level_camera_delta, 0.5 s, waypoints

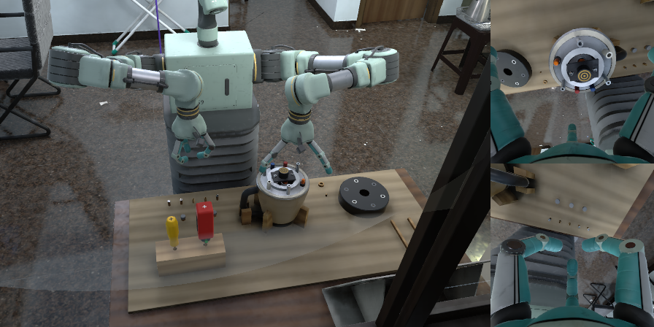R -138 803 967, -1 100 0, -100 -1 8, 33, tips 0 -25 133, 21 12 133, -21 12 133. L 161 801 952, 0 100 0, -86 0 -50, 142, tips 0 107 129, 93 -54 131, -93 -54 131. Base. Camera 1046, 2 65 76, 100 -3 0

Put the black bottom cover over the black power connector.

R550622539500500500501t500500501i500500501m499500500 L630538537500501500500t500500500i500500500m499500499 B500500500
